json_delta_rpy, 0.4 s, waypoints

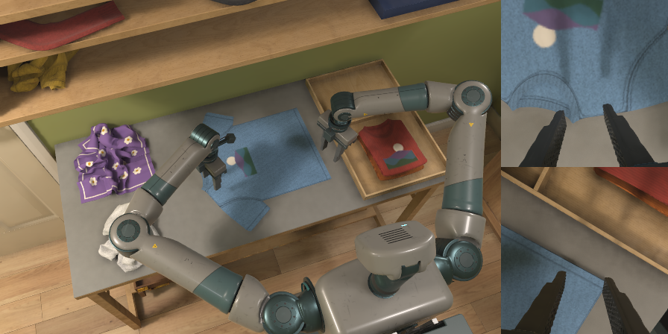R 562 -124 895, 0 0 -100, -92 -38 0, 51. L 596 293 869, 0 0 -100, -93 -38 0, 52. Base. Camera -106 368 2191, 47 -14 -87, -30 -95 -1

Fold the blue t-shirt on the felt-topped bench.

{"right": {"position": {"x": 23.3, "y": 20.9, "z": -45.9}, "rotation": {"roll": -0.2, "pitch": 0.0, "yaw": -20.6}, "grip": 0.33}, "left": {"position": {"x": -21.3, "y": -5.4, "z": -21.2}, "rotation": {"roll": -0.3, "pitch": 0.5, "yaw": -20.0}, "grip": 0.33}, "base": {"forward": 0.0, "left": -0.2, "turn_left": 0.0}}
